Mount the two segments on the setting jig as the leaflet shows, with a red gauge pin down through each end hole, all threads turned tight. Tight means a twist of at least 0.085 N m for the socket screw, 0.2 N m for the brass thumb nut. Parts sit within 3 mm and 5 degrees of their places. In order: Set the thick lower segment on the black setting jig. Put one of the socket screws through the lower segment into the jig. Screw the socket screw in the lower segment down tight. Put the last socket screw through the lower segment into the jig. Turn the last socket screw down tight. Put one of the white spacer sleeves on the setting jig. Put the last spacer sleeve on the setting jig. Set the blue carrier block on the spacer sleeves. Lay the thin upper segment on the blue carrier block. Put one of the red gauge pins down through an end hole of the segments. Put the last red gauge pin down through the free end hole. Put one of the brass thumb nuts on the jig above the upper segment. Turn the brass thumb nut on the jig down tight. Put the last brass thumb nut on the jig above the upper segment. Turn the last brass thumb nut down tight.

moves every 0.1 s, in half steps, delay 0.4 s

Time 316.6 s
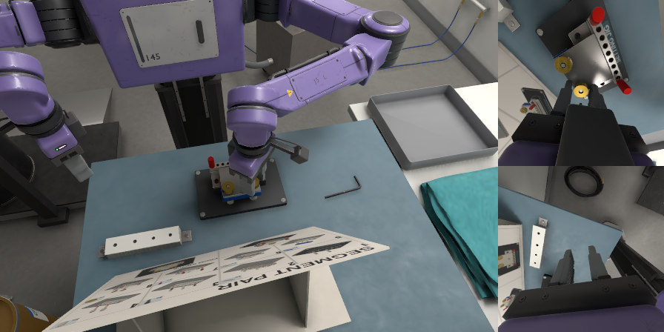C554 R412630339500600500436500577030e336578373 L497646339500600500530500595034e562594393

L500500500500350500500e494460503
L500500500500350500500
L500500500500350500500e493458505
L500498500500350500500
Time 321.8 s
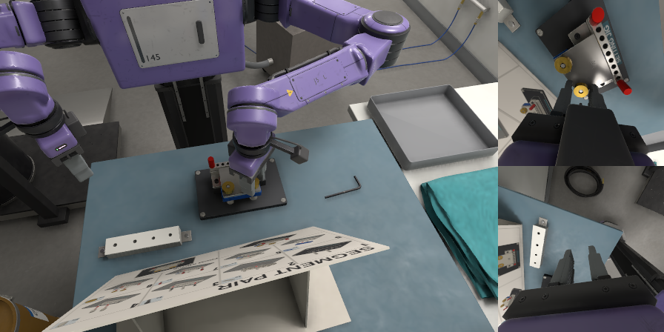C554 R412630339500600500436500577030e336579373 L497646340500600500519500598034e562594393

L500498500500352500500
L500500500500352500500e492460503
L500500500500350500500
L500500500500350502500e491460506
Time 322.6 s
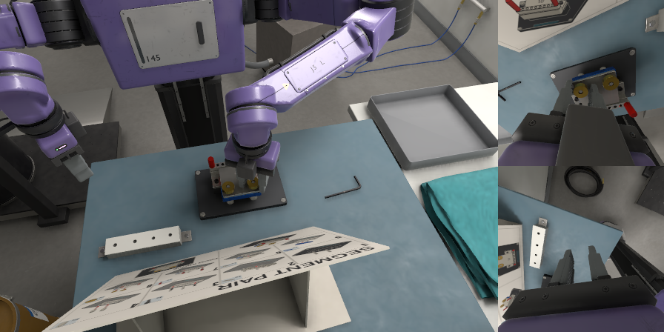C554 R412630339500600500436500577030e336579373 L497646339500600500400500497034e560579394

hold
hold
hold
L500500500500550500467e506518497
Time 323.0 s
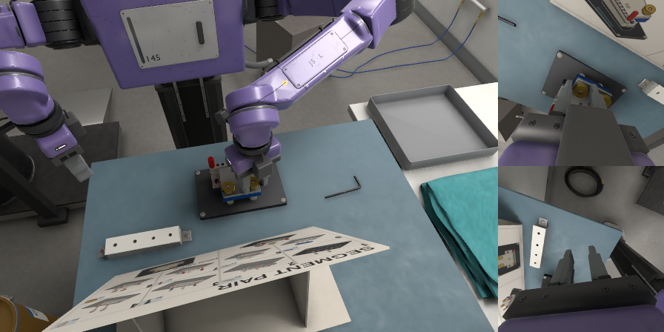C554 R412630339500600500436500577030e336579373 L497646339500600500416500446034e558574394

L500500500500600500500
L500500500500638500500e513544496
L500500500500648500500
L500500500500650500500e512546496
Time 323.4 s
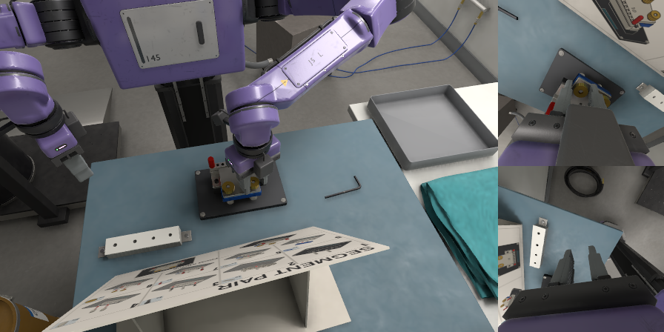C554 R412630339500600500436500577030e336579373 L497646340500600500410500457026e559574394

L500500500500650500500e509548494
L500500500500650500500
L500500500500648500500e508546497
L500500500500648500500
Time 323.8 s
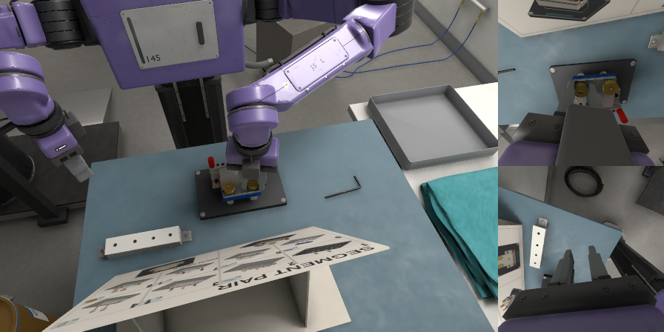C554 R412630339500600500436500577030e336579373 L497646340500600500405500531026e561581394

L500500500500650500500e504542497
L500500500500650500500
L500500500500650502500e502546498
L500500500500650502500
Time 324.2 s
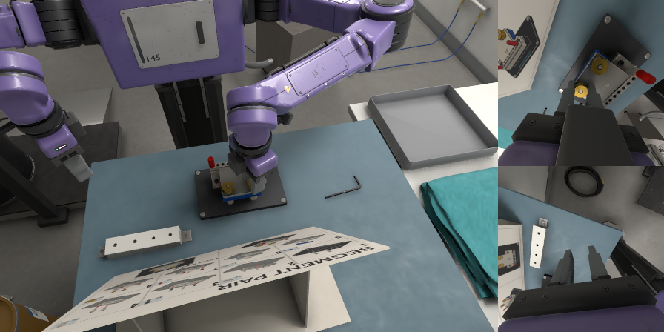C554 R412630339500600500436500577030e336579373 L497646340500600500465500594026e562589393

Re500498500 L500500500500650502500e500546498
L500500500500650500500
L500500500498650500500e496546499
L500498500498650500500
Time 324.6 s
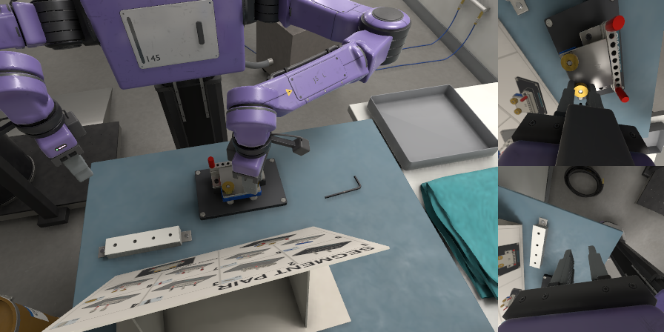C554 R412630339500600500436500577030e336579373 L497646340500600500561500580026e562596393

L500498500498650500500e491546497
L500498500500650502500
L500498500500648502500e488550498
L500498500500648502500
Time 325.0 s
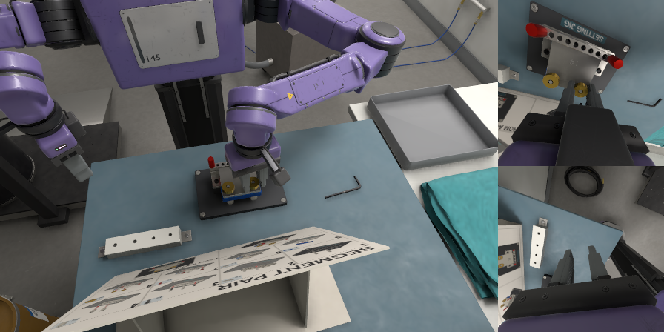C554 R412630339500600500436500577030e336579373 L497646340500600500599500513026e561603392

L500498500498650502500e484550499
L500498500498650502500
L500498500500642500500e479546497
L500498500500600500500
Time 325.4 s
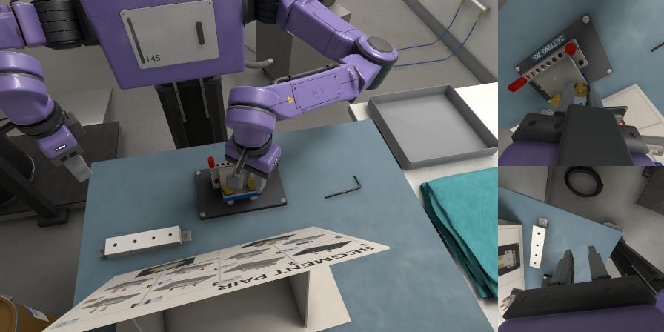C554 R412630339500600500436500577030e336579373 L497646340500600500564500424026e560611392

L500498500500544500510
L500498500498468500508
L500498500500408500500e512470500
L500500500500370500500
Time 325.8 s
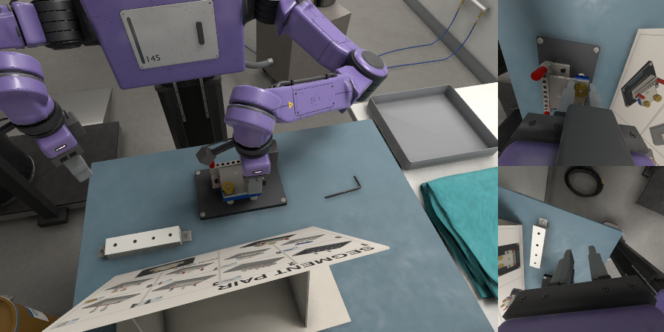C554 R412630339500600500436500577030e336579373 L497646340500600500495500400026e557619392

L500500500500356500500e516456501
L500500500500354500500
L500500500500354500500e512460502
L500500500500354500500
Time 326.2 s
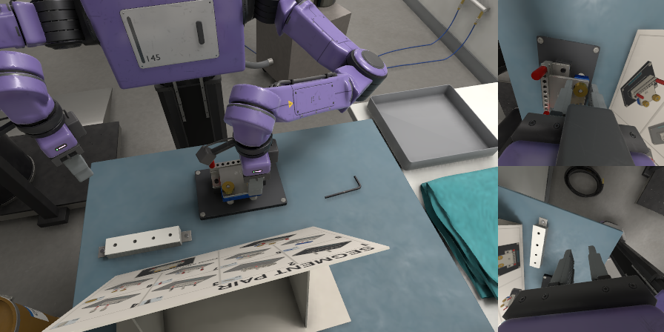C554 R412630339500600500436500577030e336579373 L497646340500600500535500406034e558615392

L500500500500354500500e511456502
L500500500500352500500e511458504
L500500500500352500500
L500498500500354500500e504460501
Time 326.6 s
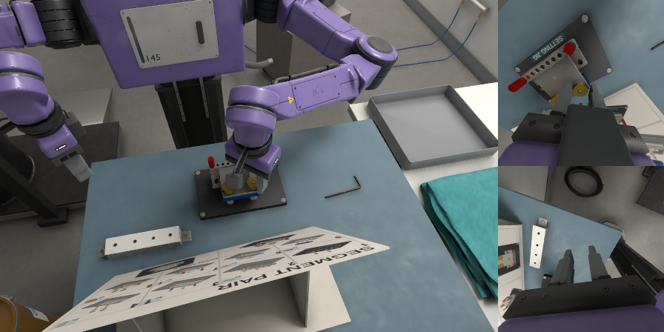C554 R412630339500600500436500577030e336578373 L497646339500600500595500467034e561607392

L500500500500354500500
L500500500500354500500e505462505
L500498500500354500500
L500498502500354500500e501460504
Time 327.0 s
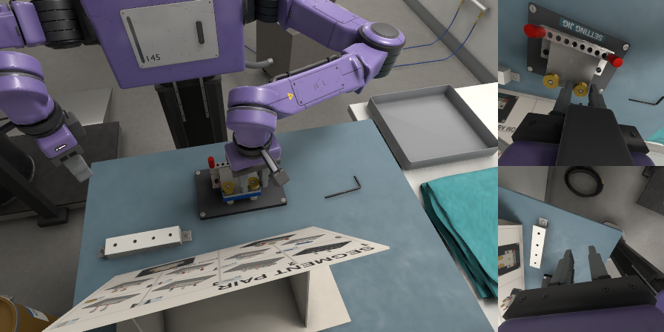C554 R412630339500600500436500577030e336579373 L497646339500600500585500552034e562599392

L500498502500354500500
L500500502500354500500e498466502
L500500500500354500500
L500500500500354500500e494466501
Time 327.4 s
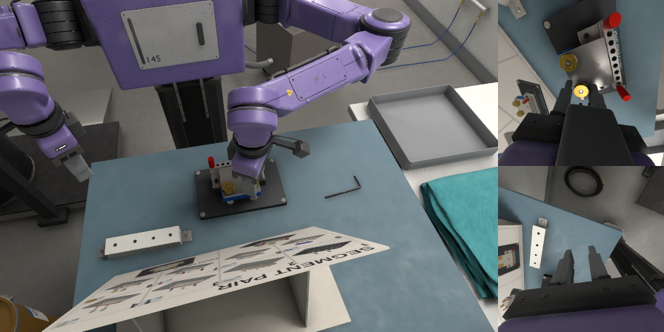C554 R412630339500600500436500577030e336579373 L497646339500600500515500599034e562592393

L500500500500352500500
L500500500500352500500e492462503
L500498500500354500500
L500498500500354502500e488458504
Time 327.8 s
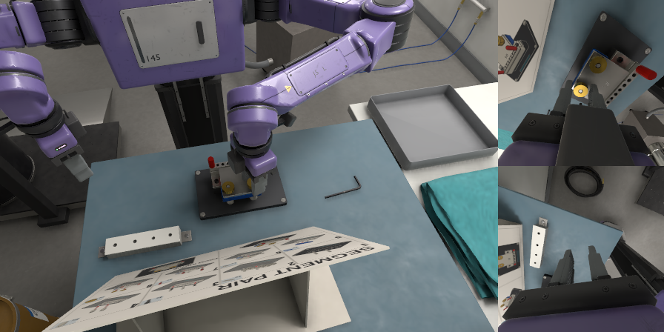C554 R412630339500600500436500577030e336579373 L497646340500600500426500567034e562585393

L500498500500354502500
L502500500500354500500e485458505
L502500500500362500500
L500500500500402500500
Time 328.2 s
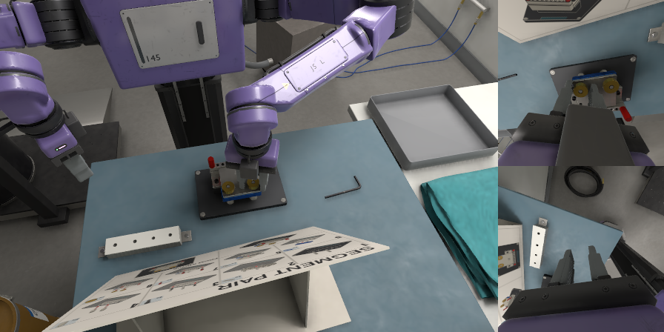C554 R412630339500600500436500577030e336579373 L497646340500600500400500496034e560578394

L500498500500456500467
L500500500500530500500e506514497
L500500500500588500500
L500500500500624500500e519548495
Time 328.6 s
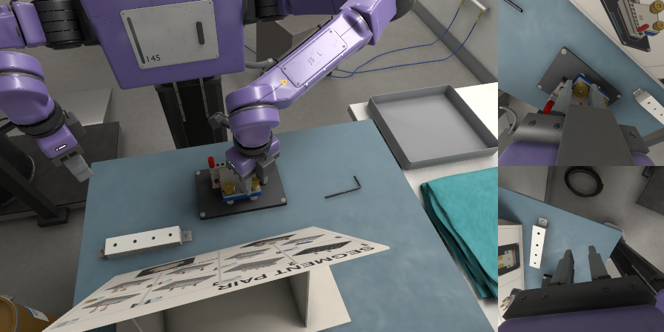C554 R412630339500600500436500577030e336579373 L497646339500600500436500423034e557571395

L500500500500636500500
L500500500500640500500e515548495
L500500500500640502500
L500500500500640502500e510540496
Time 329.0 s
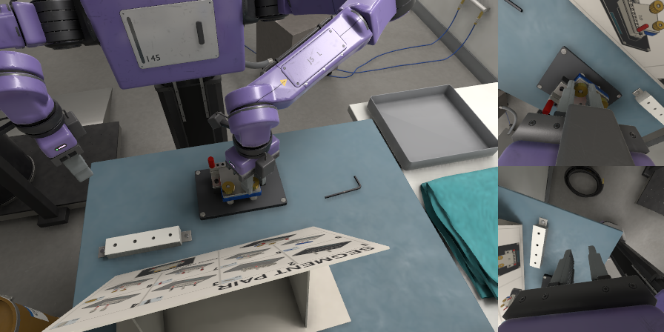C554 R412630339500600500436500577030e336579373 L497646339500600500407500462026e558574394

L500500500500638500500e510544496
L502500500500638500500
L502500500500640500500
L502500500500640500500e506538499
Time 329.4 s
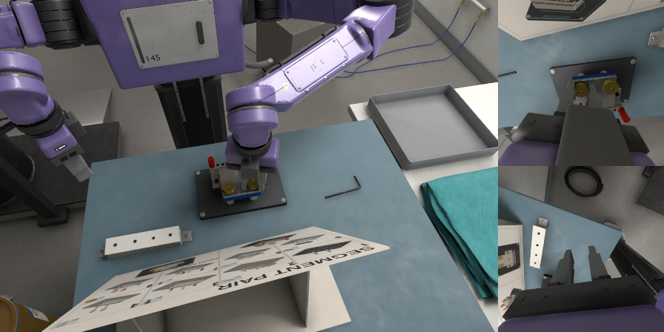C554 R412630339500600500436500577030e336579373 L497646339500600500410500544026e561581394

L502500500500640500500
L502500500500638500500e501544496
L502500500500640500500
L502500500500640500500e499544496
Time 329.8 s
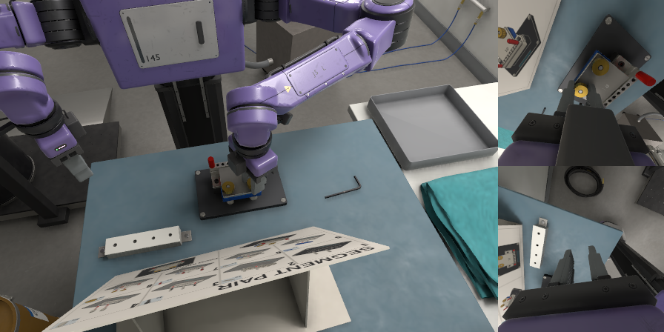C554 R412630339500600500436500577030e336579373 L497646340500600500472500596026e562588393

L502500500500640500500
L502500500500638500500e498544498
L502500498500638500500
L502500498500640500500
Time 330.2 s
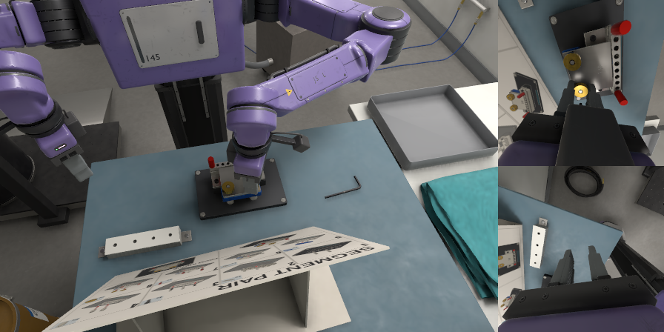C554 R412630339500600500436500577030e336578373 L497646340500600500543500590026e562595393

L502500498498640500500e494542499
L500500498498640502500
L500500502500636500500e492544499
L500502502500614500500
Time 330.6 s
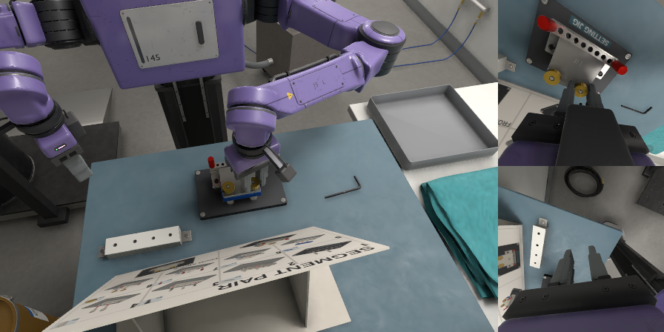C554 R412630339500600500436500577030e336579373 L497646340500600501596500530026e562602392

L502502502500586500500
L502502500500550500500
hold
hold
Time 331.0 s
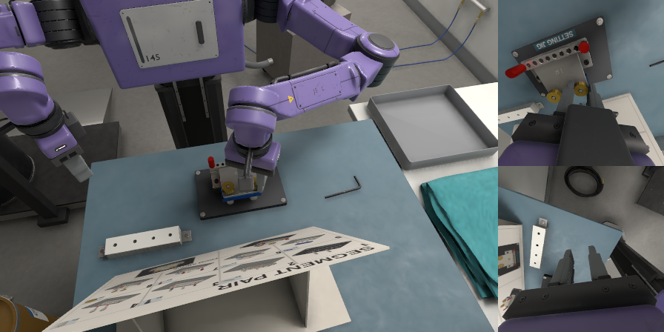C554 R412630339500600500436500577030e336579373 L497646340500600500588500453027e560609392

hold
hold
L500500500500514500500
L500500500500526500500
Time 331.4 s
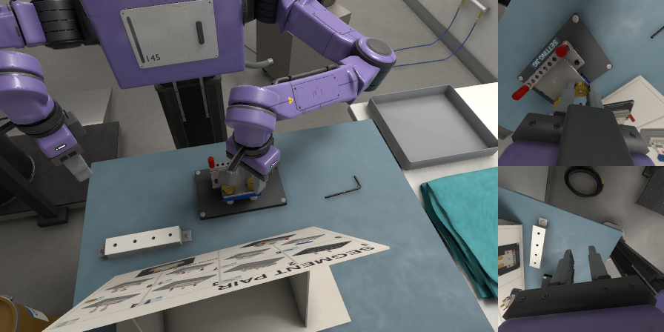C554 R412630339500600500436500577030e336579373 L497646340500600500576500435026e560610392

L500500500500532500500
L502500500500530500500e496516501
L502500500500520500500
hold
hold
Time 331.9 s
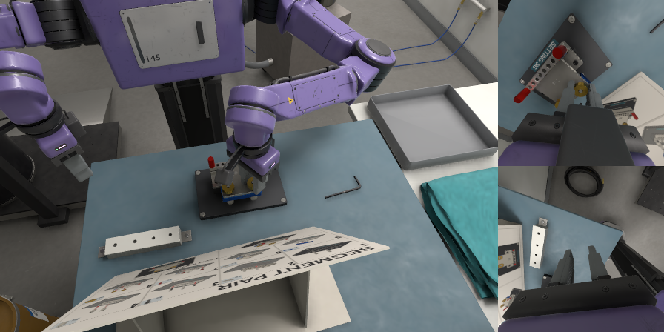C554 R412630339500600500436500577030e336579373 L497646340500600500569500427026e560611392

hold
L500500500500502500510
L500500500500502500507
hold
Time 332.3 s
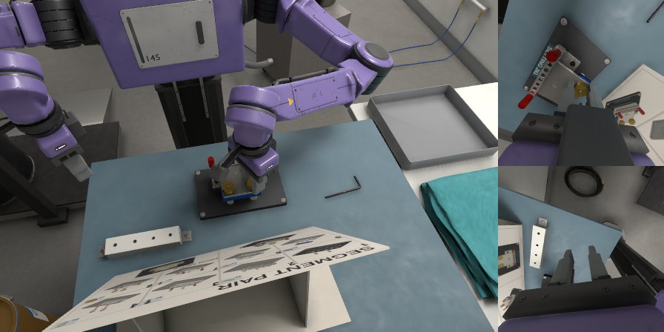C554 R412630339500600500436500577030e336579373 L497646340500600500562500422026e559612392

L500500500500500500500
L500488502
L502468502
L515444516500500500527
L533426541
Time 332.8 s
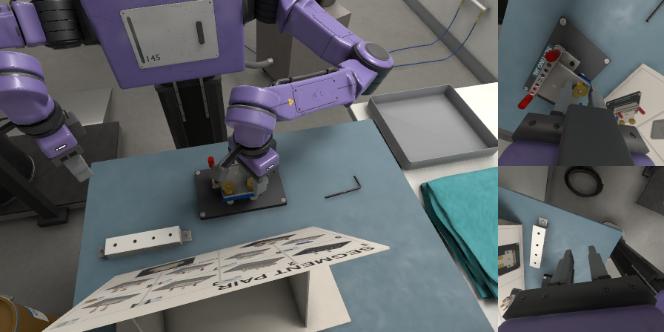C554 R412630339500600500436500577030e336579373 L497646340500600500562500421033e559613392

L557420572
L575422597e573446585
L585428607e574454603
L585434607
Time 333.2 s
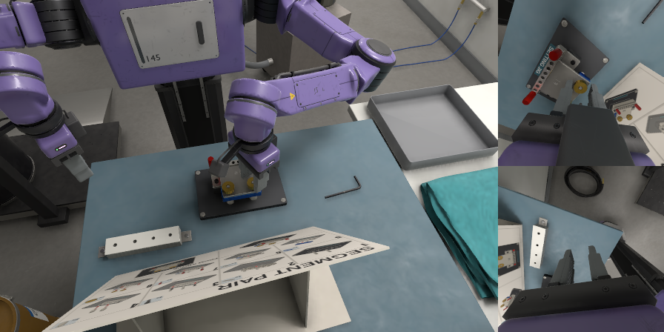C554 R412630339500600500436500577030e336579373 L499640341500600500562500421050e562606393

L575442597
L565452582
L549464565
L536474547
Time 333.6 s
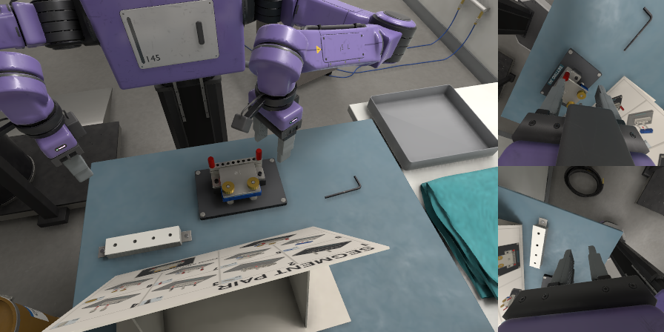C554 R412630339500600500436500577030e336579373 L511627356500600499562499421060e574598409

L523484529
L511492514
hold
hold
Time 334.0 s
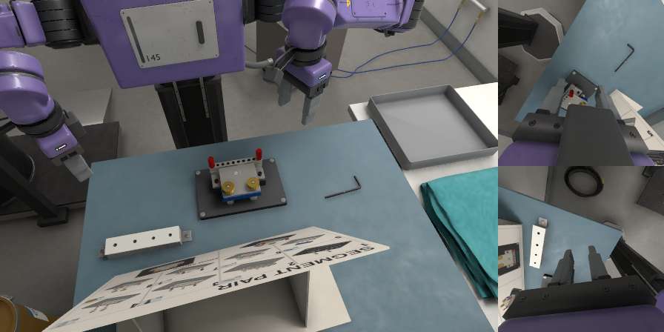C554 R412630339500600500436500577030e336579373 L522619370500600499562499421060e580593424

hold
hold
hold
hold
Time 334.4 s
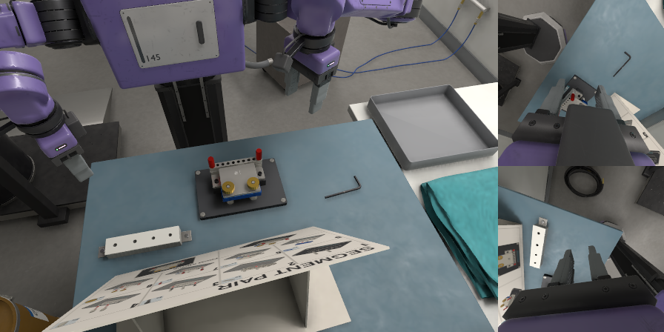C554 R412630339500600500436500577030e336579373 L524617373500600500562500421060e581593427

hold
hold
hold
hold
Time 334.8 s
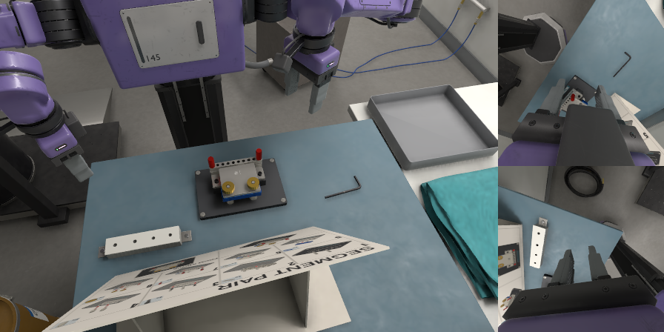C554 R412630339500600500436500577030e336579373 L524617373500600500562500421060e581593427

hold
hold
hold
hold
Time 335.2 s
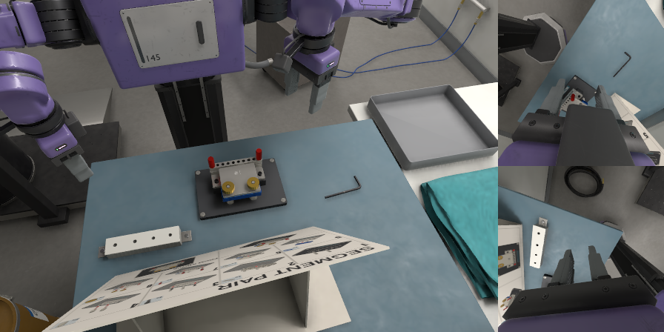C554 R412630339500600500436500577030e336579373 L524617373500600500562500421060e581593426

done
